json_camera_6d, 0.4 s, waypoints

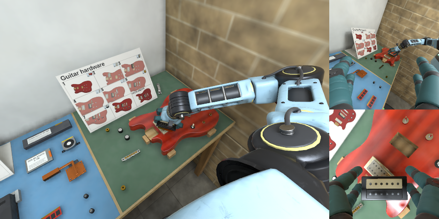R 14 49 689, -16 30 94, 96 28 7, 77, tips 19 -47 131, 19 46 131, -19 50 131, -19 -50 131. L -471 247 190, 51 -55 66, 82 9 -57, 112, tips 19 66 131, 19 -66 131, -19 -66 131, -19 66 131. Base. Head -38 49. Camera 665, 0 -66 -75
{"right": {"position": [0.014, 0.049, 0.689], "rotation": [0.241, -0.913, 0.329, 0.957, 0.279, 0.073], "gripper": 0.077, "thumb": [0.019, -0.047, 0.131], "index": [0.019, 0.046, 0.131], "middle": [-0.019, 0.050, 0.131], "ring": [-0.019, -0.050, 0.131]}, "left": {"position": [-0.471, 0.247, 0.190], "rotation": [-0.252, -0.833, -0.492, 0.819, 0.087, -0.567], "gripper": 0.112, "thumb": [0.019, 0.066, 0.131], "index": [0.019, -0.066, 0.131], "middle": [-0.019, -0.066, 0.131], "ring": [-0.019, 0.066, 0.131]}, "base": [0.000, 0.000, 0.000], "head": [-0.657, 0.854]}

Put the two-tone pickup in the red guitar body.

{"right": {"position": [0.054, 0.012, 0.730], "rotation": [0.611, -0.768, 0.194, 0.767, 0.513, -0.385], "gripper": 0.077, "thumb": [0.019, -0.047, 0.131], "index": [0.019, 0.046, 0.131], "middle": [-0.019, 0.026, 0.130], "ring": [-0.019, -0.026, 0.130]}, "left": {"position": [-0.471, 0.247, 0.190], "rotation": [-0.252, -0.833, -0.493, 0.820, 0.087, -0.566], "gripper": 0.112, "thumb": [0.019, 0.066, 0.131], "index": [0.019, -0.066, 0.131], "middle": [-0.019, -0.066, 0.131], "ring": [-0.019, 0.066, 0.131]}, "base": [0.000, 0.000, 0.000], "head": [-0.656, 0.854]}
